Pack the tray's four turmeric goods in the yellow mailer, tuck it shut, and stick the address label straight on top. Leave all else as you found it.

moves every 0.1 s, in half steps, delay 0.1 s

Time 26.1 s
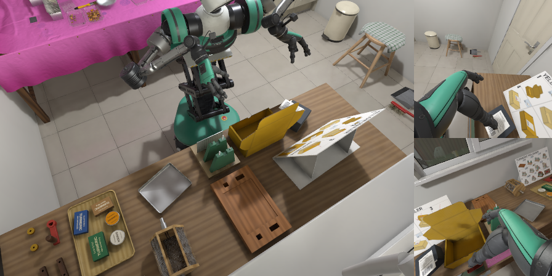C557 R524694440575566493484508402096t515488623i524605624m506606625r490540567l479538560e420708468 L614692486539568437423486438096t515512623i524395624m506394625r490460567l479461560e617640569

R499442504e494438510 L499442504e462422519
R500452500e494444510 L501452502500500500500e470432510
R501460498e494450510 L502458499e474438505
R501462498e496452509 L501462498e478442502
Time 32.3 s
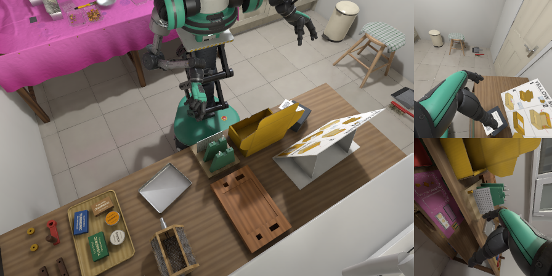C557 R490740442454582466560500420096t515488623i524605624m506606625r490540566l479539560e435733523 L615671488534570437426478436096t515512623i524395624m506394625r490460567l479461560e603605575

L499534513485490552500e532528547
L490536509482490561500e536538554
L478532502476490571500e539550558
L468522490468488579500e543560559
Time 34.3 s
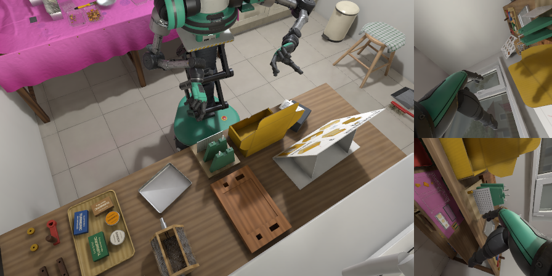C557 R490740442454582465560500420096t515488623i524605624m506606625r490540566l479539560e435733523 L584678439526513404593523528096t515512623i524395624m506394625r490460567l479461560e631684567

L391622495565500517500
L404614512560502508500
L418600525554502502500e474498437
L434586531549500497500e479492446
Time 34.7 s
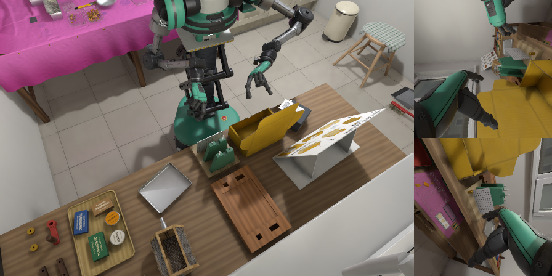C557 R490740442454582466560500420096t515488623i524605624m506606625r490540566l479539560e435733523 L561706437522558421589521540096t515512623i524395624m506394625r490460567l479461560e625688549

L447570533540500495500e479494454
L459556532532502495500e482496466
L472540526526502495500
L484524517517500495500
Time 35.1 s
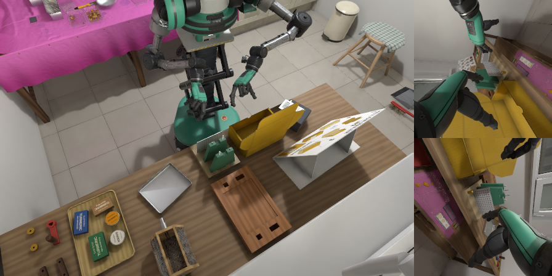C557 R490740442454582466560500420096t515488623i524605624m506606625r490540566l479539560e435733523 L548723445524578442590505544096t515512623i524395624m506394625r490460567l479461560e621687539

L492512508
L497502503502500499500
hold
hold
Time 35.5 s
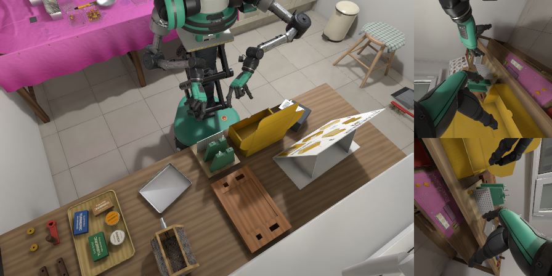C557 R490740442454582465560500420096t515488623i524605624m506606625r490540566l479539560e435733523 L546727447525582449590500544096t515512623i524395624m506394625r490460567l479461560e619687537

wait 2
B500499500
B502495500
B504489499
B507481499
B509474498
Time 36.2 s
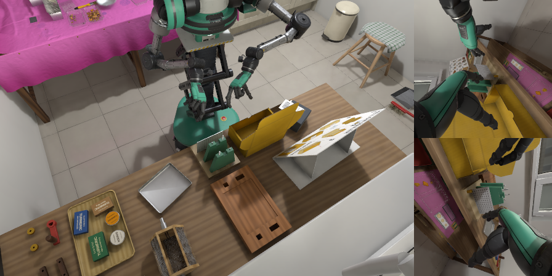C557 R489740442454582465560500420096t515488623i524605624m506606625r490540566l479539560e433733522 L545727446525582448590500544096t515512623i524395624m506394625r490460567l479461560e618687535

B511468498
B513462497
B515456497
B517451496
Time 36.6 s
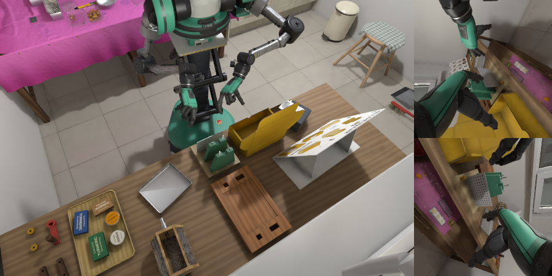C557 R477740432454582466559500419096t515488623i524605624m506606625r490540566l479539560e422733513 L533727436525582448590500543096t515512623i524395624m506394625r490460567l479461560e607687525

B519447496
B520443496
B521439496
B522436496
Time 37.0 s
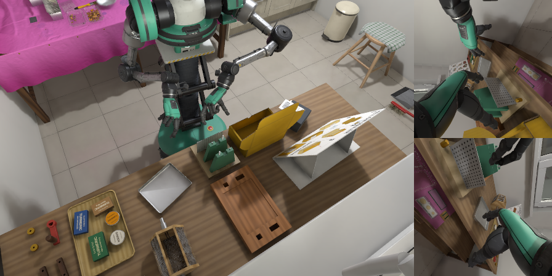C557 R457740416453582466558500419096t515488623i524605624m506606625r490540566l479539560e404733498 L514727420524582448591500542096t515512623i524395624m506394625r490460567l479461560e588687508

B523434495
B523433495
B524432495
B524431495
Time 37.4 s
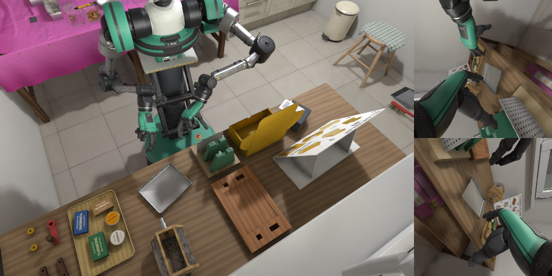C557 R432740397453582467557500418096t515488623i524605624m506606625r490540566l479539560e380733480 L489727400524582448591500541096t515512623i524395624m506394625r490460567l479461560e565687487

B524432495
B523434496
B522436496
B521438496
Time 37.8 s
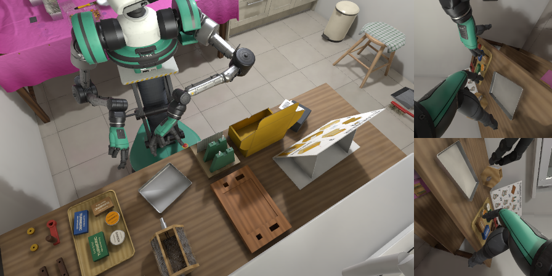C557 R406740378453582468556500417096t515488623i524605624m506606625r490540566l479539560e355733461 L463727380523582447592500540096t515512623i524395624m506394625r490460567l479461560e540687466

B520442496
B519446496
B518450496
B516455497
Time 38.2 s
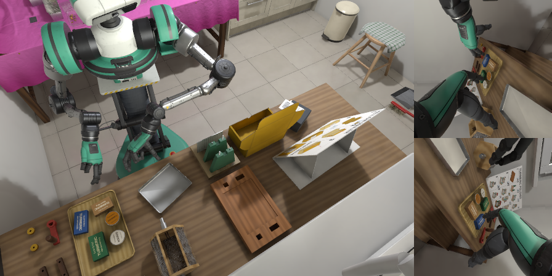C557 R384740361452582468555500416096t515488623i524605624m506606625r490540566l479539560e334733445 L440727363522582447592500539096t515512623i524395624m506394625r490460567l479461560e519687448

B514461497
B511467498
B509473498
B507480499
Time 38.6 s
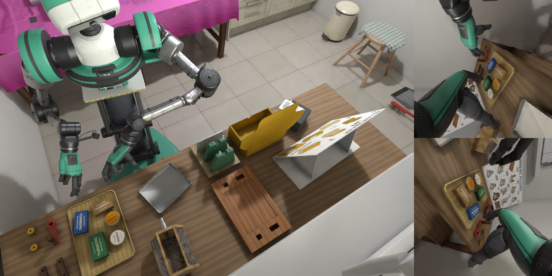C557 R368740350452582469554500416096t515488623i524605624m506606625r490540566l479539560e319733434 L424727351522582447593500538096t515512623i524395624m506394625r490460567l479461560e504687435

B505487499
B502494499
hold
hold
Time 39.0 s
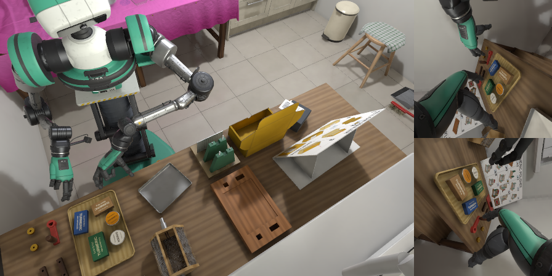C557 R362740346452582469554500416096t515488623i524605624m506606625r490540566l479539560e313733431 L419727347522582447593500537096t515512623i524395624m506394625r490460567l479461560e498687431

hold
hold
hold
hold
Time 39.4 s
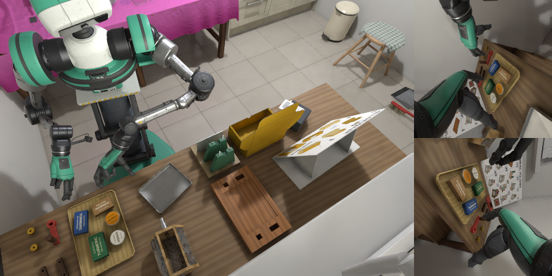C557 R363740347452582469554500416096t515488623i524605624m506606625r490540566l479539560e314733431 L419727347521582447593500537096t515512623i524395624m506394625r490460567l479461560e499687431

hold
hold
L498512484500496500500t500496501i500507501m500504500
L496528464500490500500i500508501m500505500
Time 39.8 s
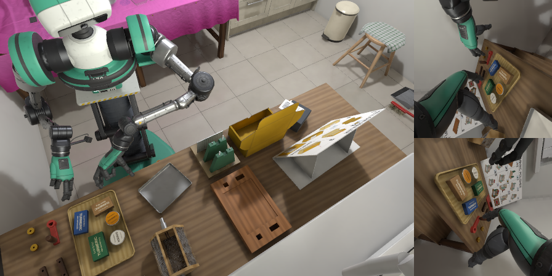C557 R363740346452582469554500416096t515488623i524605624m506606625r490540566l479539560e313733431 L419727347521582447593500537096t515512623i524395624m506394625r490460567l479461560e498687431

L488544443500484500500t500496501i500507501m500505500
L479554431500480500500t500494501i500503500m500505500
L462558430500478500500m500505500
L450556439498476501500t500491501i500503500r500500499l500500499
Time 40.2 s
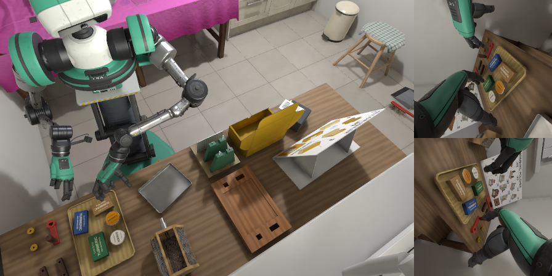C557 R363740346452582469554500416096t515488623i524605624m506606625r490540566l479539560e314733431 L417735336527582450588500547091t515507624i524403626m506400625r490460567l479461560e490692424

L452544455498480501500t500499500i500500499l500501500
L465530470498486499500t500495500i500503500m500503500
L482514486t500502499i500499500m500501500
L495504497
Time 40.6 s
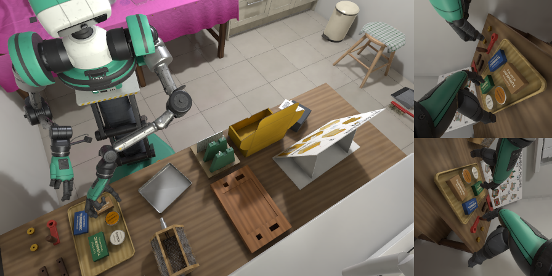C557 R363740346452582469554500416096t515488623i524605624m506606625r490540566l479539560e314733431 L408745326534582454580500559082t515501625i524405625m506404625r490460566l479461560e475699417

Li500498500
hold
L500502500
L504516493
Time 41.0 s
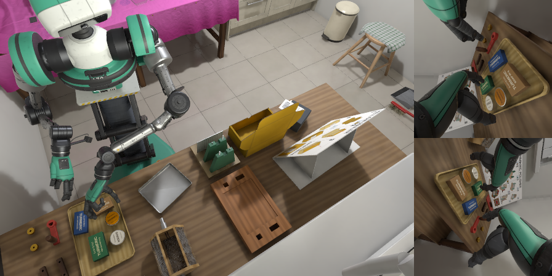C557 R363740346452582469554500416096t515488623i524605624m506606625r490540566l479539560e314733431 L408746325535582454580500560084t515503624i524404625m506404625r490460566l479461560e474699417

L508532485501500502500
L510538483
L508538485
L505538488500500500500
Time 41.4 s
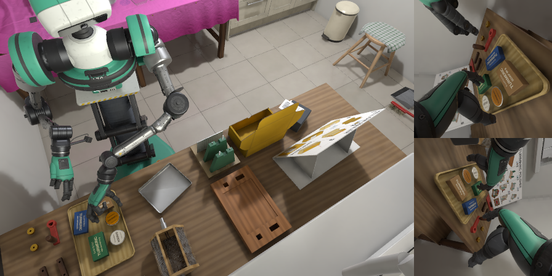C557 R363740346452582469554500416096t515488623i524605624m506606625r490540566l479539560e314733431 L409752323534582454580500560084t515503624i524404625m506404625r490460566l479461560e473701417

L502536493
L501532498
L500526500t500496500i500503500m500503500
L500518500t500490500i500509500m500508500e496502499
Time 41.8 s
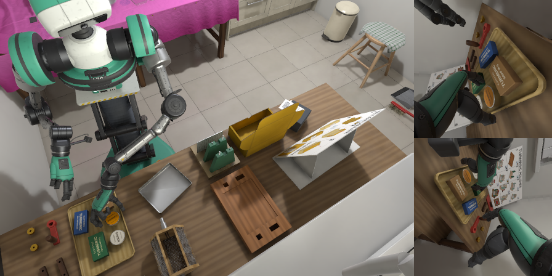C557 R363740346452582469554500416096t515488623i524605624m506606625r490540566l479539560e313733431 L410760321534582454580500560084t515503624i524404625m506404625r490460566l479461560e470703417

L500510500t500497500i500501500m500501500l500499500e499498498
Lt500493501i500503501m500503500r500500499l500499499
Lt500496500i500504500m500504500r500500501l501500500
L502498499i500504500
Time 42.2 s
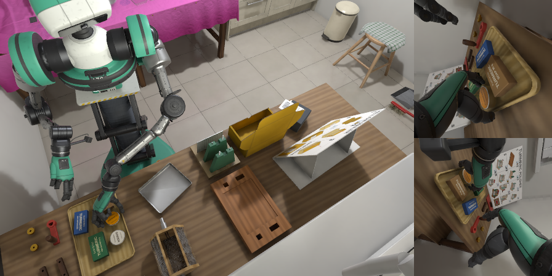C557 R363740346452582469554500416096t515488623i524605624m506606625r490540566l479539560e313733431 L410762321534582454580500560074t515496624i524408626m506408625r490460566l478461559e469704417

Lt500497500m500505500r500500501
Lt500499500m501501500
Lt500495500i500503500m500502500r500500499l500500499
L500504500t499500500i500501500m500501500l500499500
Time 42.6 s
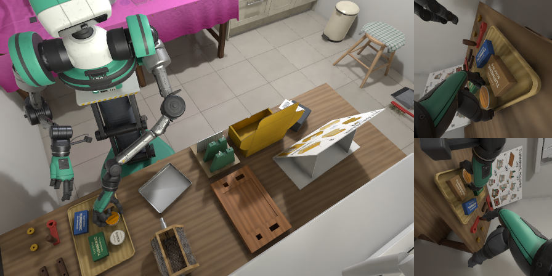C557 R363740346452582469554500416096t515488623i524605624m506606625r490540566l479539560e314733431 L410762321534582454580500560063t515491625i524412626m506414625r490460567l479461560e470704417

L498508501t500498500m500502500
L499506502t500502500i500501500m500501500
L501504502
Ll500501500
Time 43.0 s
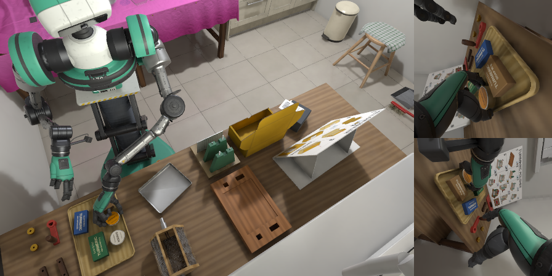C557 R363740346452582469554500416096t515488623i524605624m506606625r490540566l479539560e314733431 L410763321534582454580500560060t514490624i524414626m506415625r490460566l479460560e469704417

Lt502502500i500501500
hold
L502506499500498500500t503502500
L504510499
hold
Lt504502500
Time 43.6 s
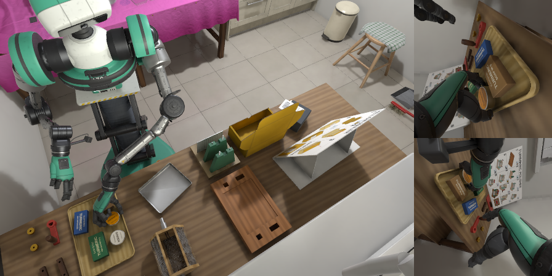C557 R363740347452582469554500416096t515488623i524605624m506606625r490540566l479539560e313733431 L410763321534582454580500560061t513491624i523415626m506415625r490460566l479461560e469704417

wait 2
L504504501t505501501
L504500501t503497501i500502500m500503500
Lt502495500i500505500m500505500
L502500499t501496500m500505500
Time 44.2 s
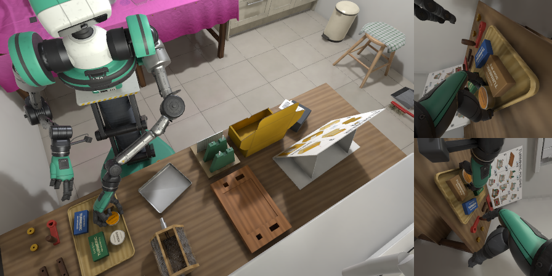C557 R363740346452582469554500416096t515488623i524605624m506606625r490540566l479539560e313733431 L410763321535582454580500560058t514490625i524416626m506417625r490460566l479461560e469704417

Lt501496500i500505500m500505500
Lt501501500i500505500m501500500
Lt501497500i500501500m500501500
Lt501492499i500502499m500503499r500499499l500499498
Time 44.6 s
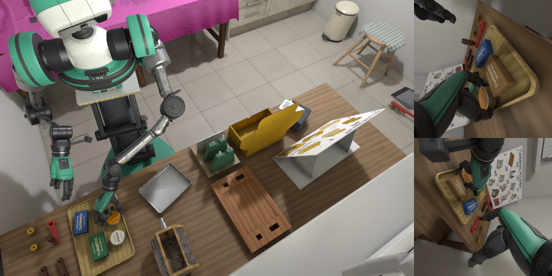C557 R363740346452582469554500416096t515488623i524605624m506606625r490540566l479539560e314733431 L410763321535582455580500561054t514489624i524421626m506420626r490460566l479461560e469704417

Lt502486499i500503500m500506499r500500497l501500497
Lt502487499i500504500l501499497
Lt502487499i499506500m500507499r500500497l501499497
Li499507499r500500497
Ll500500498
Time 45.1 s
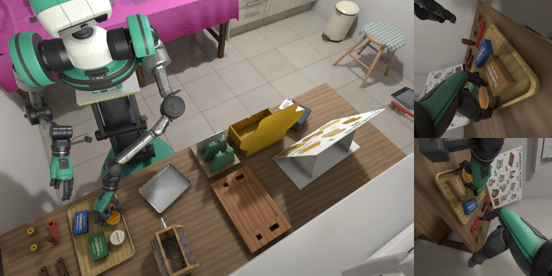C557 R363740346452582469554500416096t515488623i524605624m506606625r490540566l479539560e314733431 L410763321535582455580500561052t514487624i524420626m506421625r490460562l479460555e469704417

Lr500500497l500500498
Rt500501500m500499500 L500498500
L500478500r500499497l500499498
R504500499t500502501i500494501m500497500 L501454502500502500500
R519502495t500507501i500489501m500492500 L511428509
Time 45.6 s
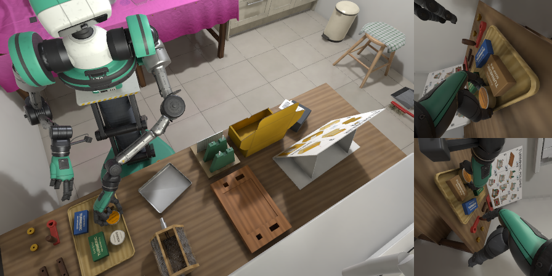C557 R363740346452582469554500416096t515489623i524605624m506606625r490540566l479539560e314733431 L410762321535582455580500561052t515488624i524421625m506421625r490460559l479460553e470704417

R539506489t500508501i500493501m500488500 L525418524500504500500r500499498l500499498
R564510484t500507501i500495500m500490500 L549432542500506500500
R585512479500502500500t500505500i500496500m500495500 L568452558500510500500e588470546
R597514475t500501500i500500499m501500500 L578466566500510500500t500487499r499498499e591468558
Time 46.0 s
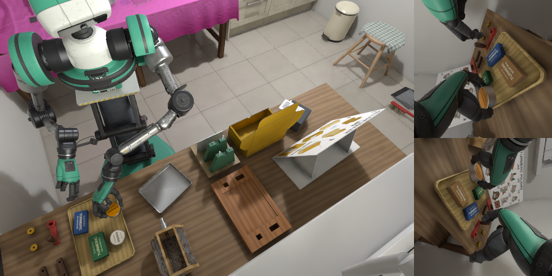C557 R370741344452582469554500416084t515496624i524596626m506595625r490540566l479539560e320735427 L415746326533582453581500558052t515488624i524421625m506421625r490459556l478458551e480698420

R599514475t500510501i500497501m500496500r500500499l500500499e558492438 L581470567500510500500
R595514476t500502500i500499500m500499500r500500499l501500500e538478419 L579472567502510499500
R589512476499500498500t500507501i500495501m500497500e533470416 L576470566502510499500
R569512481t500513500i500492500m500494500r500500497l500500498e528472434 L577472568502510499500
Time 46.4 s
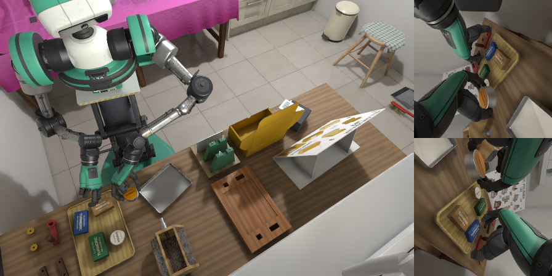C557 R392744339451581469553500415074t515503625i524593626m506591625r490540566l479539559e333733414 L432739340529582450586501552052t515488624i524421625m506421625r490457556l478458551e499691434

R546508487501500498500t500499500i500501500m500499500r500500501l500500501e519478455 L579472569502510499500
R523504494t500495499m500502500r500500501l500500501e511488478 L577470570500510500500
Rt500491499e502496493 L575472570500510500500
Rm500503500 L574474573502510499500
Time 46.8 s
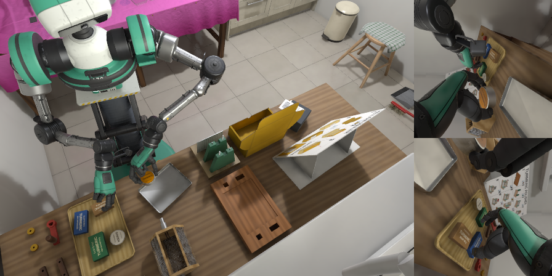C557 R403746336451582470552501415070t515506625i524591626m506590625r490540566l479539559e338728403 L448733355526582448589500545052t515488624i524421625m506421625r490457556l478458551e511682453

L573474575502510499500
L569476576500510500500
L567476579500508500500
L565478584502508499500
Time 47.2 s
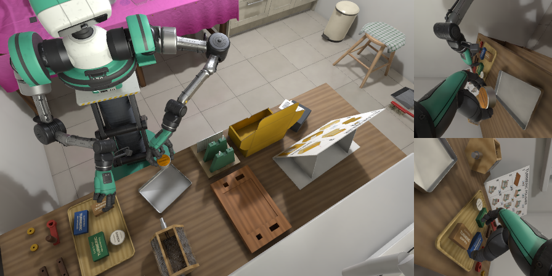C557 R403747336451582470553500415076t515502624i524592626m506592625r490540566l479539560e338728403 L463728371522581446592500538052t515488624i524421625m506421625r490457556l478458551e516672476

L559482587502508501500
L553484587501506502500
L549486586500506500500
L540490570
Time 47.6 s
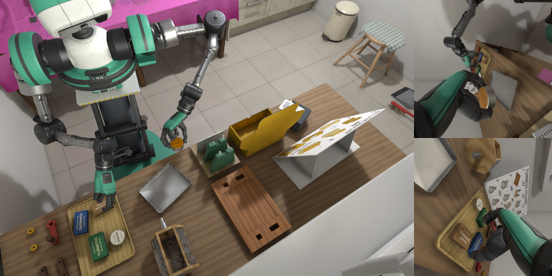C557 R403747336451582470553500415076t515502624i524592626m506592625r490540566l479539560e338728403 L476724389519582445594501533052t515488624i524421625m506421625r490457556l478458551e511662499

L528492548502504499500
L515496523
Lt499487499i500505500
hold
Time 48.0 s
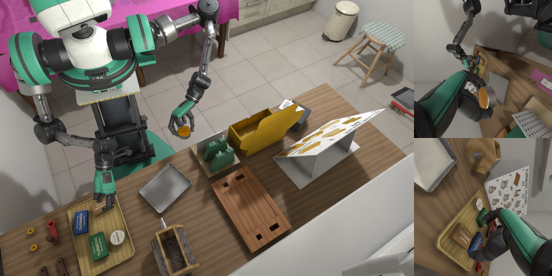C557 R402746336451582470553500415076t515502624i524592626m506592625r490540566l479539560e338728403 L482722401517582445595500530052t515488624i524421625m506421625r490457556l478458551e505657511

hold
R491516498
R482532497
R478544494498498501500
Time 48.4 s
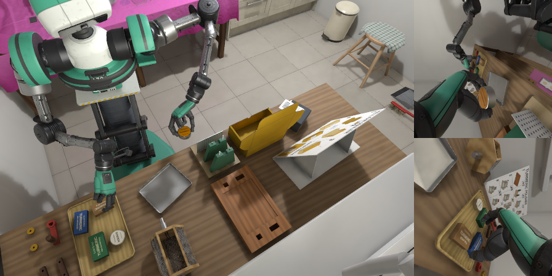C557 R402748336451582470553500415076t515502624i524592626m506592625r490540566l479539560e337729404 L482722400517582445595500530052t513487624i524420626m506421626r490457556l478458551e505657511

R479548493
R484544496
R491536498
R496532499
